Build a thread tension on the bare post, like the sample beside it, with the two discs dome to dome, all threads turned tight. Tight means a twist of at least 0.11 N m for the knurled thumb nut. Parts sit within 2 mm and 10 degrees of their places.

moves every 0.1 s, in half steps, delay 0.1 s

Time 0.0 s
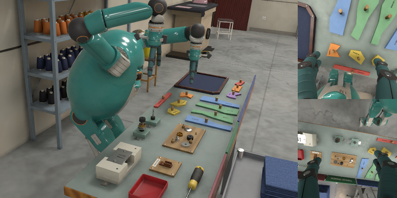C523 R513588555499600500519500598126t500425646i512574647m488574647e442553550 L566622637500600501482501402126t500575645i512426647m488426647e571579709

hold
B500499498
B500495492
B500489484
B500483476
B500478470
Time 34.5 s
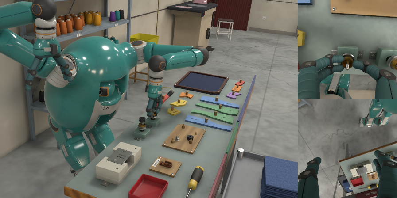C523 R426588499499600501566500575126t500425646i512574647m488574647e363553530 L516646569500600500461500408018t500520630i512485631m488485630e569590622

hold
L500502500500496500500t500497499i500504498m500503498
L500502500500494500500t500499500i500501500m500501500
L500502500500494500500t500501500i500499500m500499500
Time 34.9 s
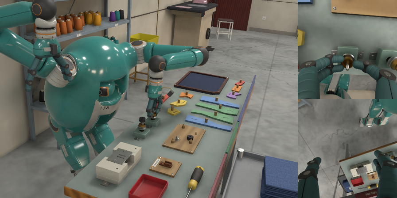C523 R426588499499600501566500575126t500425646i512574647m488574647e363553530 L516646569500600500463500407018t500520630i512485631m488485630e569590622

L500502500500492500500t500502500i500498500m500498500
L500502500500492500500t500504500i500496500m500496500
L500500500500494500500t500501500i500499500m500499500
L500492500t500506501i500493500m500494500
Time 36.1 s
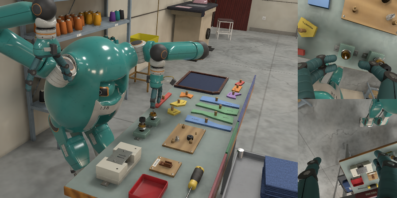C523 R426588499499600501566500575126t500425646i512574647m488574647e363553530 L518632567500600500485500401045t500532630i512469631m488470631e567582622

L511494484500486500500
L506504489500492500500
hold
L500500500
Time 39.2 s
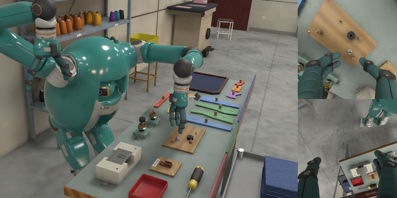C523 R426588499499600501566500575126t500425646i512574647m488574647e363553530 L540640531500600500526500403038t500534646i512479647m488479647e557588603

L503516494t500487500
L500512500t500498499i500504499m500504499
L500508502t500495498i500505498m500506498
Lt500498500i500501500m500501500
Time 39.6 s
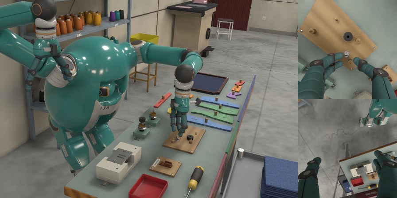C523 R426588499499600501566500575126t500425646i512574647m488574647e363553530 L541643530500600500527500404024t500524645i512483646m488482646e557589602

Lt500494499i500502499m500502499
Lt500492498i500503499m500503499
L500500500500498500500t500498501i500498501m500498501
L500508498500494500500t500501501i500497501
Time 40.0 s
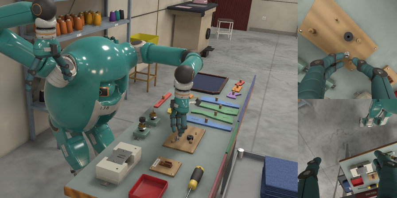C523 R426588499499600501566500575126t500425646i512574647m488574647e363553530 L541643530500600500528500404014t500517644i512486645m488486645e557589602

L500516498500490500500
L498520500500492500500
L500520500m500499500
L500518500
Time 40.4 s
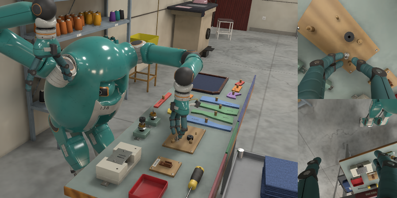C523 R426588499499600501566500575126t500425646i512574647m488574647e363553530 L541646529500600500533500405019t500519645i512482646m488483647e557591602

L500514500
L500510500
L500508500
hold
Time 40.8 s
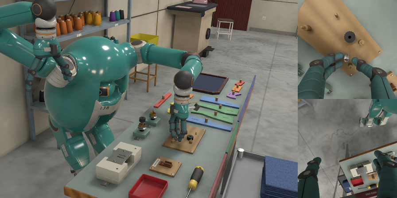C523 R426588499499600501566500575126t500425646i512574647m488574647e363553530 L541649529500600500533500405020t500519645i512482646m488482647e557592602

hold
Lt500496500i500504500m500505500
Lt500495500i500505500
Lm500505500
Lt500495500i500505500m500506500
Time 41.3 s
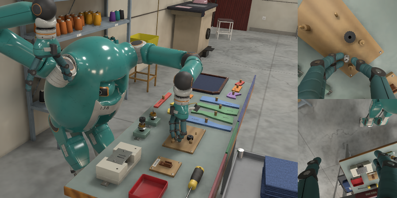C523 R426588499499600501566500575126t500425646i512574647m488574647e363553530 L541649529500600500533500405012t500515645i512486647m488486647e557592602

Lt500495500i500505500m500505500
Li500505500m500506500
Li500505500m500506500
Li500501499m500502499
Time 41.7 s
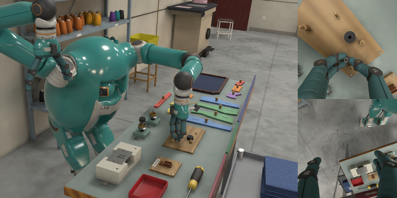C523 R426588499499600501566500575126t500425646i512574647m488574647e363553530 L541649529500600500533500405004t500512646i512490647m488491647e557592602

Lt500495498i500503498m500503498
Lm500502498
Lt500494498i500504499m500503499
hold
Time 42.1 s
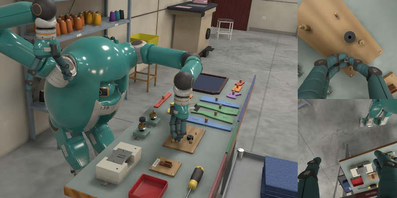C523 R426588499499600501566500575126t500425646i512574647m488574647e363553530 L541649529500600500533500405002t500511645i512490647m488492647e557592602

hold
L500494500
L500484500
L500474500
L500466502
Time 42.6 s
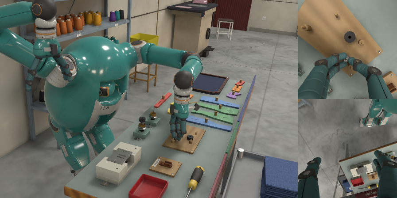C523 R426588499499600501566500575126t500425646i512574647m488574647e363553530 L541647529500600500533500405002t500510645i512490647m488492647e557591602

L494456511500492500500
L485450524500484502500
L474448542500480502500e517464530
L462450560500476500500
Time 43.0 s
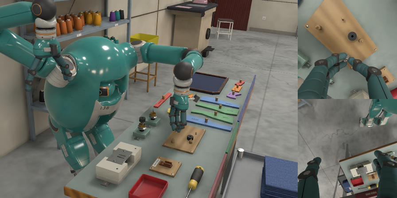C523 R426588499499600501566500575126t500425646i512574647m488574647e363553530 L539638533500600499540500408002t500510645i512490647m488492647e559585606

L454458573500472500500
L451472578502472500500
L450482582502472502500
L450490582502474502500
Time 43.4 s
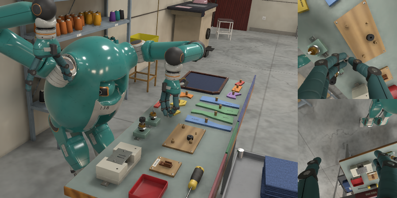C523 R426588499499600501566500575126t500425646i512574647m488574647e363553530 L529630548501600499557499418002t500510645i512490647m488492647e564579616

L451500578502474502500
L454506571502476500500
L465510554502482500500
L477512536502486502500
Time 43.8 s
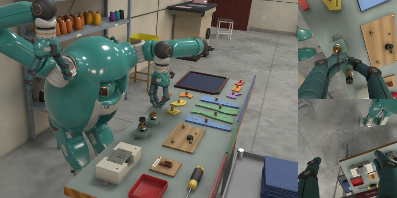C523 R426588499499600501566500575126t500425646i512574647m488574647e363553530 L518630566501600499572499430002t500510645i512490647m488492647e567578622

L488516518
L497516506
L500510500
hold
